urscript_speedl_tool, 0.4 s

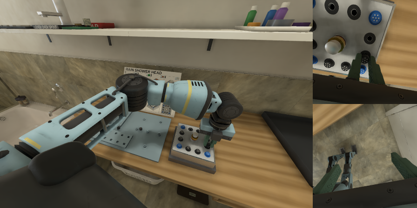R 447 202 -101, 0 100 0, 85 0 -53, 110. L 229 422 287, 0 100 0, 94 0 -33, 16. Base. Head 32 36. Camera 518, 0 59 81, 100 0 0

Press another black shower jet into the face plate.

speedl(in_tool([0.000, 0.000, 0.000, 0.00, 0.00, 0.00]), a=5) # right
rq_move(0) # right
speedl(in_tool([0.002, 0.001, 0.017, 0.00, 0.00, 0.00]), a=5) # left
rq_move(254) # left
set_base([0.000, 0.000, 0.000])
set_head([0.00, 0.00])
